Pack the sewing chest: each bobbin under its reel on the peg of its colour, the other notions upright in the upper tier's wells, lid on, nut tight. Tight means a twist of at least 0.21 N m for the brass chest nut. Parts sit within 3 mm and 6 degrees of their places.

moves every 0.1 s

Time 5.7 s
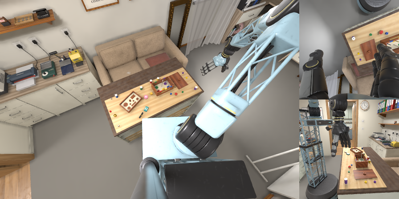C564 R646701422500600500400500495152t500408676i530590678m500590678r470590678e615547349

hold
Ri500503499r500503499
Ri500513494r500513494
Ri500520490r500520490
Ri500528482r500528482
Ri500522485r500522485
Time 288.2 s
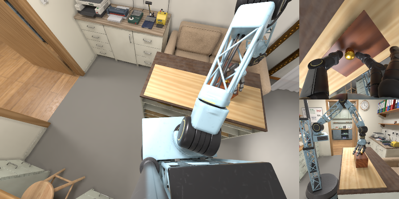C564 R665696392500600499549499413037t500469676i530620661m500529679r470621660e589543361

R500499500500446500500r500503497
R500499500501446501500i500503498
R499500499500446501500i500501499
R500500499500446500500
R500500500500446500500
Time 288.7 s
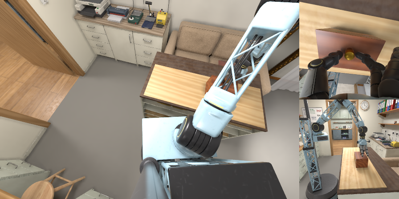C564 R664696392500600500600500490037t500469676i530624657m500529679r470624657e599538352

R499500499500446501500
R500499499500446501500
R500499499501450500500
R500499500501461500500
R500500499500474500500
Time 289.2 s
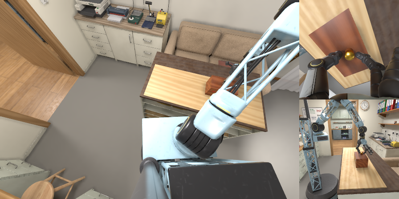C564 R665696391500600500571500570037t500469676i530625657m500529679r470624657e609536343

R500501500500488500500
hold
hold
hold
hold
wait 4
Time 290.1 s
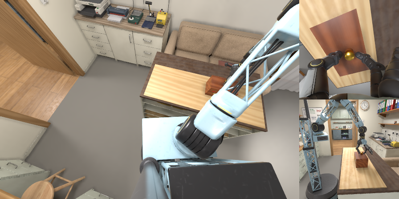C564 R665696391500600500563500578037t500469676i530625657m500529679r470624657e610536342

R500499499t500502500m500497500
R501499498t500505500m500494500
R501499498500501500500
R500500499t500505500m500494499
Rt500505500m500499499
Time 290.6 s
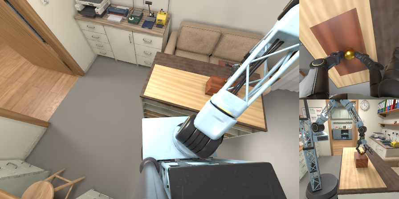C564 R665696391500600500564499577028t500474676i530625657m500525679r470624657e610536341

Rt500505500
Rt500501500
Rt500509496i500497503m500480493r500497503
Rt500520491i500493506m500463484r500495505
Rt500529486m500452474r500493506
Ri500492506m500454475r500492506
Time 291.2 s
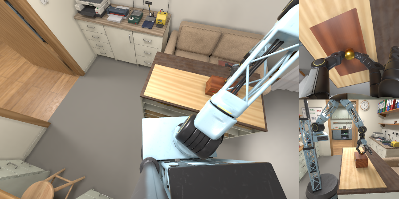C564 R665696391500600500564499577022t500478675i530619662m500523678r470619662e610536341

Ri500492506r500492506
Ri500492506r500492506
Ri500492505r500492505
Ri500492505r500492505
Ri500492505r500492505
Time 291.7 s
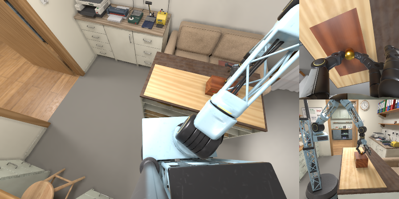C564 R665696391500600500564499577022t500478675i530607670m500523678r470607670e610536341

Ri500492505r500492505
Ri500492504r500492504
hold
hold
Ri500496502r500496502
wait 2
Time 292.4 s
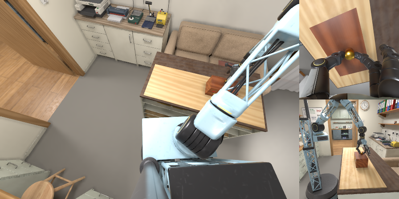C564 R665696391500600500564499577022t500478675i530596676m500523678r470596676e610536341

hold
hold
R500499499499508501500
R499499499499516501500
R499499499500520500500
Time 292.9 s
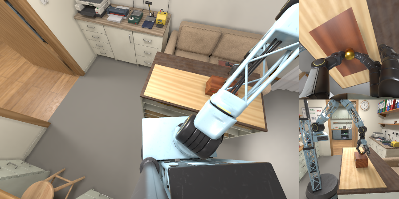C564 R665696391500600500573500568022t500478675i530595677m500523678r470595677e609536342

R499499499500520500500
R499499499500519500500
R500499500500517500500
R500499500500514500500
R500499499499511500500
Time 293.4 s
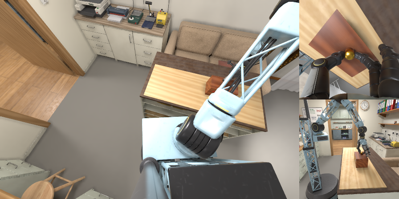C564 R665696391500600500590500545022t500478675i530595677m500523678r470595677e606537345

R500499500499507500500
hold
hold
R500499499
hold
hold
R499498498
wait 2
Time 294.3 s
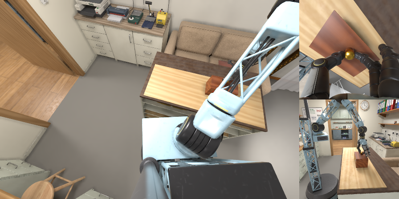C564 R665696391501600500591500541022t500478675i530595677m500523678r470595677e605537346

R499498499500508501500
R499498499500516501500
R499498499500520500500
R499498499500520500500
R499498499500519500500
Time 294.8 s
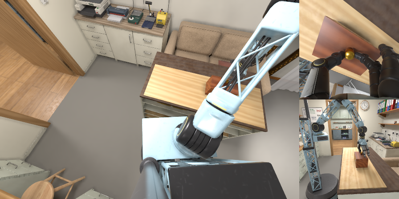C564 R665696391500600500599500516022t500478675i530595677m500523678r470595677e603537348

R499498499500517500500
R499498499500514500500
R500498499500512500500
hold
hold
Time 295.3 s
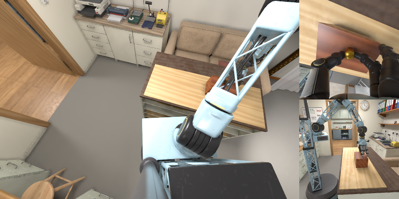C564 R665696391500600500600500498022t500478675i530595677m500523678r470595677e600538350

hold
R500498500500510500500
R500498500500518500500
R500498502500521500500m500457477
R499500503500518501500m500462479
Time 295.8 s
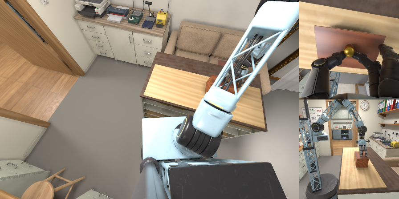C564 R665696390500600499597500476000t500485672i530595677m500508672r470594677e598538352

R499500503500512501500
Rt500521490m500473485
R500500503
Rt500493504i500530480m500510507r500530480
Rt500496504m500507507
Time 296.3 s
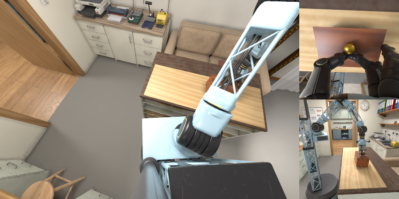C564 R664695390500600499595500469000t500486673i530608669m500506674r470608669e597539353

hold
Rt500499501i500509493m500499500r500509493
Rt500512495i500498502m500479489r500498502
Rt500519491i500494505m500469482r500494505
Rt500508497i500497502m500486494r500497502
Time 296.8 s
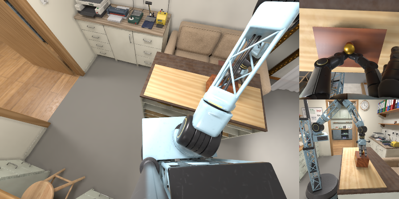C564 R664696390499600499595500469000t500487674i530620661m500505674r470620661e597539354

Rt500496502i500503498m500508504r500503498
Rt500492502i500505496m500513504r500505496
Rt500489501i500504497m500516503r500504497
Rt500486500m500517501
Rt500484500m500516500
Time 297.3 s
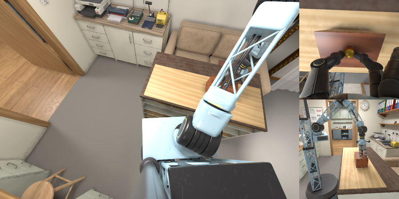C564 R664695391500600500595500469028t500473676i530625657m500525678r470625657e597539353

Rt500486499m500513499
Rt500494500m500505500
Rt500501500m500498500
Rt500505500
hold
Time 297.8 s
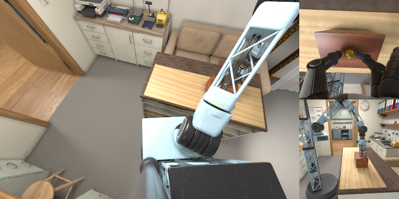C564 R664696391500600500595500469040t500467676i530625657m500530678r470625657e597539353

hold
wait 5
R500501501
hold
hold
hold
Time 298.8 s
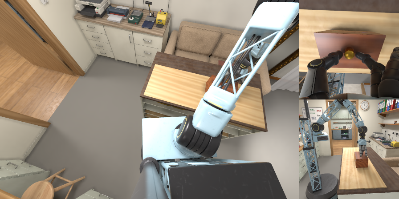C564 R664696391499600500595500469037t500469676i530625657m500529678r470625657e597539354

R500499500501499499500
R500500500501498499500
R500500500500497500500
hold
R500500500500498500500
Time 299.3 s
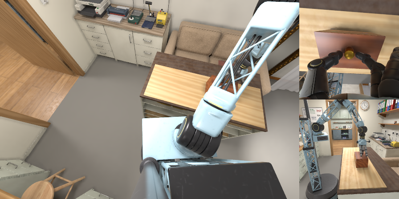C564 R665696391500600500596500472037t500469676i530625657m500529678r470625657e598539353

R499500500500496500500
R499499499500491500500
R500500500500487500500
R500500500500485500500
R500500500500485500500
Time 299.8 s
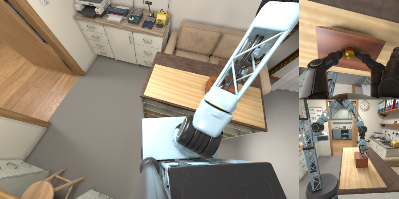C564 R664696391500600500599500488037t500469676i530625657m500529678r470625657e599538352

R500500499500483500500
R500500499500481500500
R500499500500485500500
R500499500
hold
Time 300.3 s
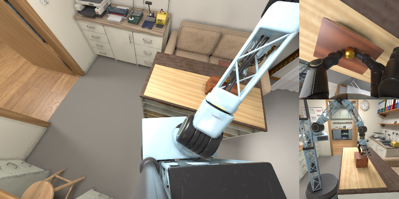C564 R665696391500600500599500513037t500469676i530625657m500529678r470625657e602537349

hold
hold
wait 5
R500500501500501500500t500502500m500497500
Rt500504500m500495500
R500500501500501500500t500504500m500495500
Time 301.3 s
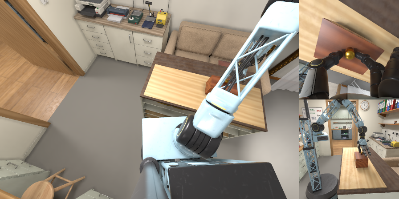C564 R664696391500600500599500511032t500471676i530625657m500527678r470625657e602538349

R500500501500501500500t500504500m500495500
Rt500504500m500500499
Rt500504501m500501500
Rt500504501
Rt500504500
Rt500506500
Rt500506498m500490497
Rt500517493i500496503m500473489r500496503
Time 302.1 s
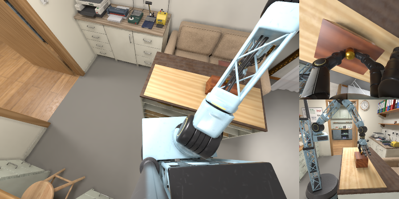C564 R664696391500600500599500511025t500478676i530624657m500526678r470624657e602538350

Rt500527486i500493506m500458479r500493506
Rt500529485i500492507m500456477r500493506
Rt500530485i500492506m500456477r500492506
Ri500492506r500492506
Ri500492506r500492506
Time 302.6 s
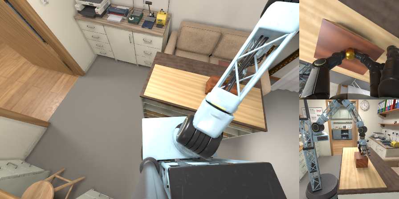C564 R664696391500600500599500511021t500479675i530613667m500524677r470613666e602538350

Ri500492505r500492505
Ri500493505r500492505
Ri500497502
Ri500497502r500494503
Ri500501499r500494503
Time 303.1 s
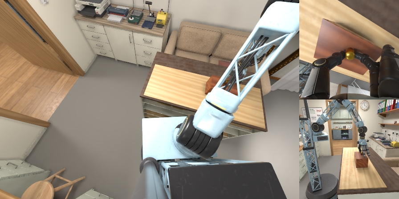C564 R664696391500600500599500511021t500479675i530604673m500524677r470603673e602538350

hold
Rr500495502
hold
Rr500496502
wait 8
R500498500500508500500
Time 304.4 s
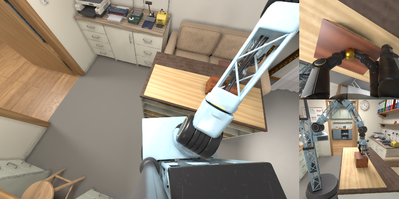C564 R664696391500600500599500511021t500479675i530603674m500524677r470595676e602538350

R500498500500515500500
R501499500500519500500
R501499499500517500500
R501498499500511500500
hold
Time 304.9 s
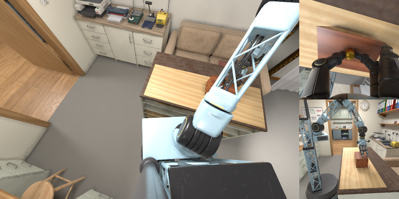C564 R664696391500600500599500488022t500479675i530603674m500524677r470595676e599538352

hold
R501499499500510500500
R501499500500518500500
R501498500500521500500
R501498501500519500500
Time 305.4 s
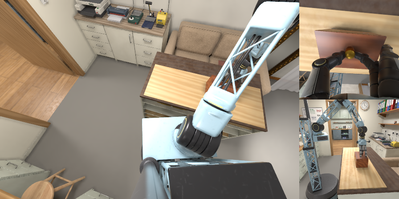C564 R664696391500600500595500470017t500480675i530603674m500520676r470595676e597539354

R501499502500512500500m500461479r500499500
R501501503500505500500t500524488m500471484
Rt500521490
R501500502t500492504i500522483m500513508r500530481
Rt500496504m500509508
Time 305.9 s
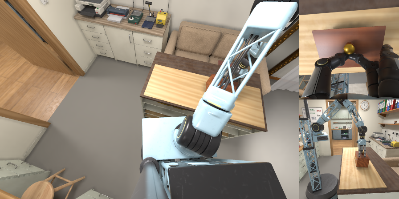C564 R664696391500600500591500460000t500489672i530606672m500505671r470600674e596539355

Rt500497504m500511507r500525483
Rt500500502m500507502
Rt500502501m500504500
Rt500504500m500502500
Rt500493500
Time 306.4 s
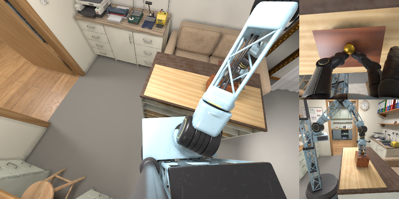C564 R664695391500600500592500460006t500488676i530620661m500517678r470625657e596539355

Rt500487500m500504500
Rt500481500m500507500
Rt500479499m500510500
Rt500483498m500507499
Rt500493500m500506500
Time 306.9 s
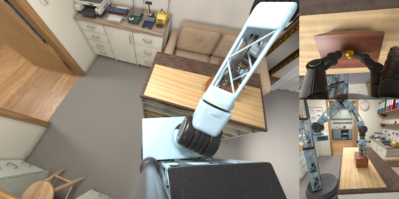C564 R665696391500600500591500460041t500464675i530620661m500528678r470625657e596540355

Rt500501501m500503500
Rt500506501
hold
hold
hold
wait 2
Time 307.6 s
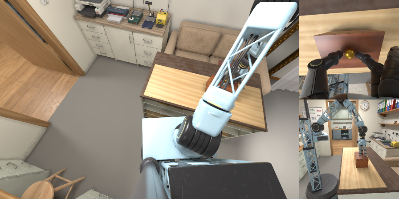C564 R665696391500600500592500460038t500469676i530620661m500529678r470625657e596540355

R500500500500498500500
hold
R500500500500497500500
hold
R500500500500496500500
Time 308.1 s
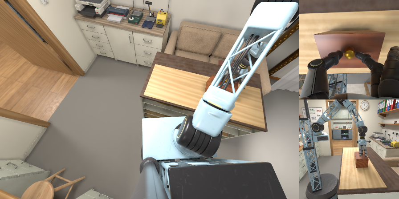C564 R665696391500600500593500463038t500469676i530620661m500529678r470625657e596539355

R500500500500492500500
R500500500500487500500
R500500499500485500500
R500500499500485500500
R500500499500482500500
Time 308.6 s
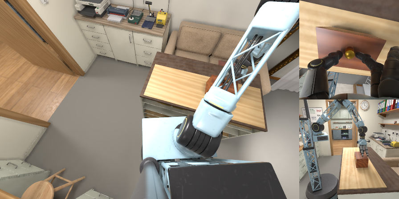C564 R665696391500600500599500485038t500469676i530620661m500529678r470625657e599539353

R499500500500480500500
R499500500500486500500
hold
hold
hold
hold
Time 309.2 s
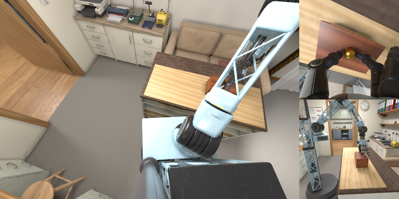C564 R664696391500600500600500501038t500469676i530620661m500529678r470625657e600538351

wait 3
R500499501t500501500m500499500
R501499501t500505500m500495500
R501500501500501500500
Rt500505500m500495500
Rt500505500m500495500
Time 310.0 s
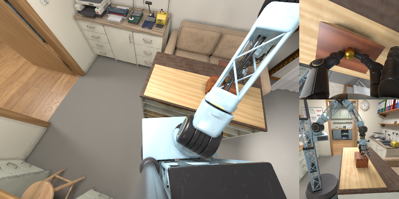C564 R665696392500600500600500500029t500473676i530620661m500525678r470625657e600538351

Rt500505500m500501500
Rt500505500m500501500
Rt500501500
Rt500509497i500503498m500481494r500498501
Rt500520491i500499501m500464484r500495504
Rt500529486i500495504m500453475r500492506
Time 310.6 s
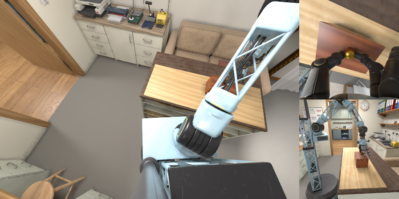C564 R665696392500600500600500501022t500478675i530621660m500523678r470622659e600538351

R499499500i500492506m500456476r500492506
Ri500492506m500455476r500492506
Ri500492506r500492505
Ri500492505r500492505
Rt500528486i500492505r500492505
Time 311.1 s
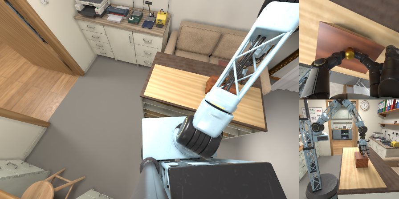C564 R665696392500600500600500501021t500479675i530610669m500523677r470610668e600538351

Ri500495503r500492505
Ri500494503r500492505
Rr500492504
Ri500495502r500492504
Ri500495502r500494503
